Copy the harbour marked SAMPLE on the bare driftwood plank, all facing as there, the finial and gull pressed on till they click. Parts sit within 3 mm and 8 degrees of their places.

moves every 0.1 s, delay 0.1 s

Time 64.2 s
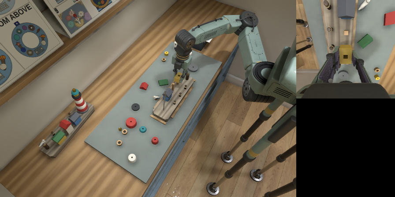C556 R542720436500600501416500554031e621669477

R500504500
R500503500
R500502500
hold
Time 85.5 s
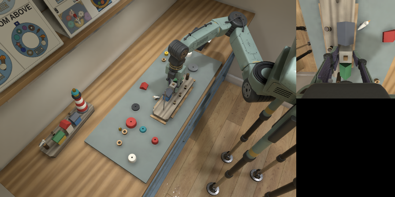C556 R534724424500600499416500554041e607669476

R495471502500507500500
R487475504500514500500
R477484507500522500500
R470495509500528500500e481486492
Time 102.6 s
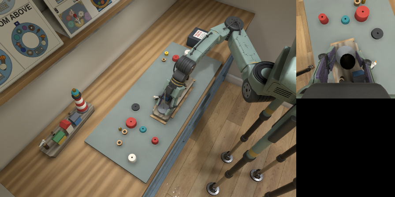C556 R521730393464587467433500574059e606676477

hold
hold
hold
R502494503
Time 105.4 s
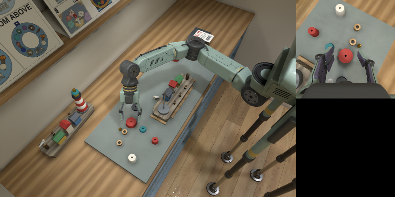C556 R479729377497587451400500505069e558687453

R500500500
R500502499
R500505500
R500508501
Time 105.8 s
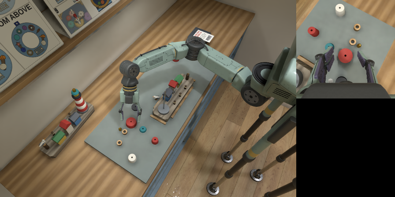C556 R479729377498587451400500505069e558687453

R500513501
R500517500
R501516500
R500511500
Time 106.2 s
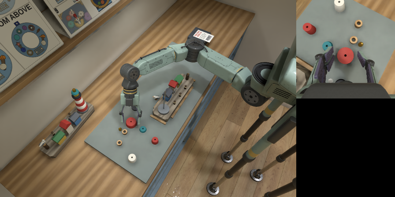C556 R479735377498587451400500505069e558690453

R500506500
hold
hold
R500499500500500500472
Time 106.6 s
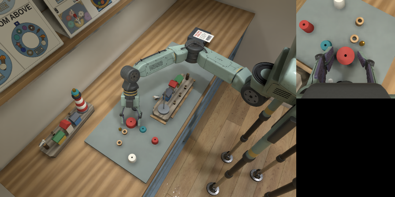C556 R479737377498587451400500505069e558692453

hold
hold
hold
hold
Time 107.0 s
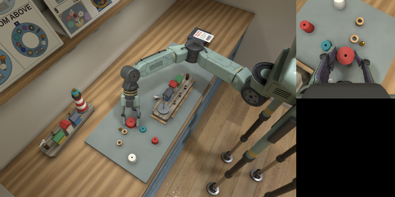C556 R479737377498587451400500505052e558692453

hold
hold
hold
hold
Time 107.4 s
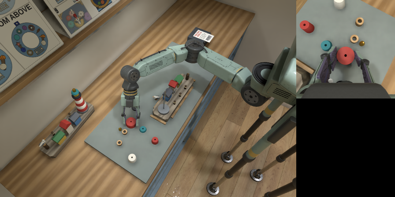C556 R479737377498587451400500505051e558692453

hold
R500493500
R500484501e500489501
R502470501e500480500
R504458501e501477500
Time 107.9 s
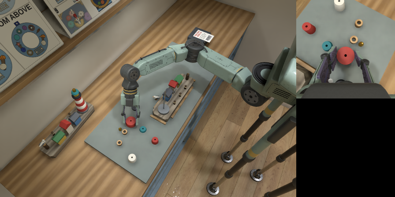C556 R479734377498587451400500505051e558690453

R507450503e503475501
R510446504e505474502
R516448506e510474505
R522450508
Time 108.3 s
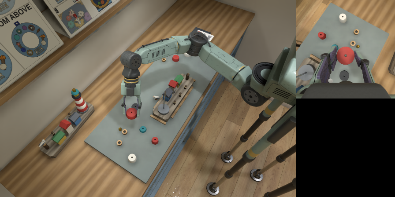C556 R482713379497587452400500505051e559679454

R529455511
R535459513e523482514
R539465515e527484516
R543468516e532487518
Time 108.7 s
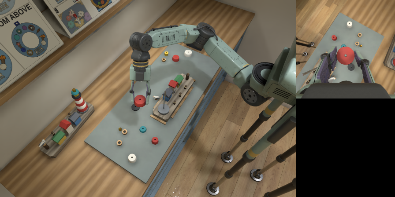C556 R494694383497587452400499505051e568670459

R544474517e533492518
R545480517e533496517
R537495514e528504515
R527510510e523510513
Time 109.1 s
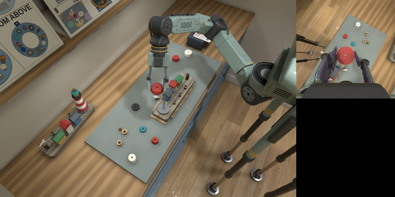C556 R513682390497587452400499505051e582666467

R514517506
R504517502
R500510500
hold
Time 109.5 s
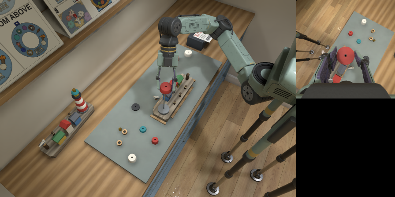C556 R520687393497587451400500505051e589671471

hold
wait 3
R500499501
hold
hold
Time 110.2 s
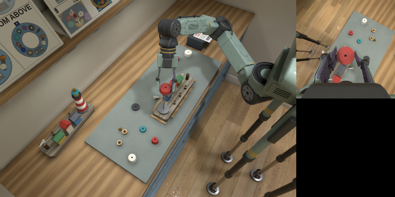C556 R520688393498587451400500505051e589671471

hold
R500501500
R500503500
R500504501
R499504501
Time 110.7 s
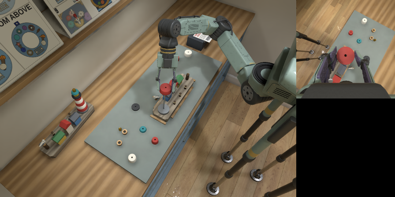C556 R520688393498587451400500505051e589671471

R500504500
R500505499
R500505500
R500504500
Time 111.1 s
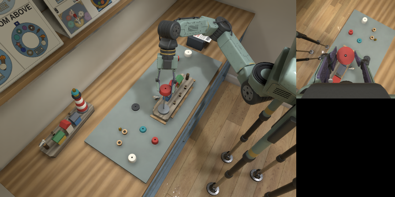C556 R520690393498587451400500505051e589673471

R500503500
hold
hold
hold
R500507500e502502501
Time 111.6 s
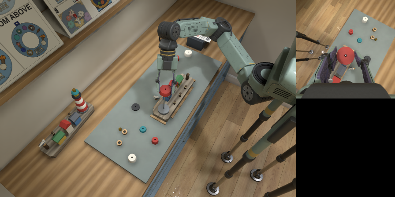C556 R520691393498587451400500505051e589673472

R500516500e503506502
R500525500e505512504
R500532500e504517504
R500535500e504520504
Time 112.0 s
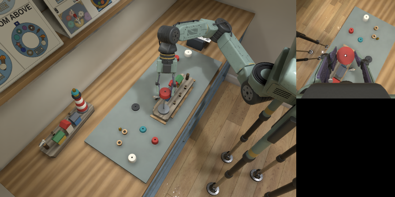C556 R520698393498587451400500505051e590676473

R500537501e505521504
R500536501e505518503
R500535500e504517502
R500533500e504517502
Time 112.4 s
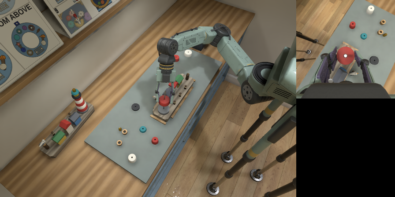C556 R520713393498587451400500505051e592685474

R500527500
R500519500
R500511501500500500510
R500505501
